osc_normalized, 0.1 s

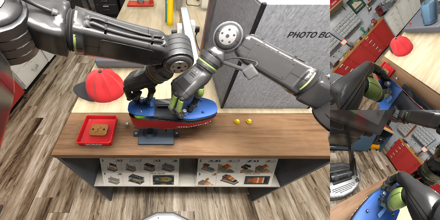R 414 -63 1006, -2 3 -100, -50 86 4, 22, tips 16 29 125, 23 66 126, 6 66 125, -10 40 66, -21 39 60. L 467 74 1006, 1 4 -100, -33 -94 -4, 23, tips 15 -28 125, 24 -66 126, 6 -66 126, -10 -40 66, -22 -39 59. Base. Head 0 50. Camera 99 -1 1387, 64 0 -77, 0 -100 0

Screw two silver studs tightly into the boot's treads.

[0.002, 0.001, 0.002, 0.003, 0.002, -0.012, 0.74, 0.005, 0.007, 0.001, 0.000, -0.006, 0.000, 0.000, 0.000, 0.000, 0.000, 0.000, 0.000, 0.000, 0.000, 0.000, 0.002, -0.003, -0.001, -0.004, 0.005, -0.010, 0.76, 0.000, 0.000, 0.000, 0.000, 0.000, 0.000, 0.000, 0.000, 0.000, 0.000, 0.000, 0.000, 0.000, 0.000, 0.000, 0.000, 0.000, 0.000, 0.000, 0.000]
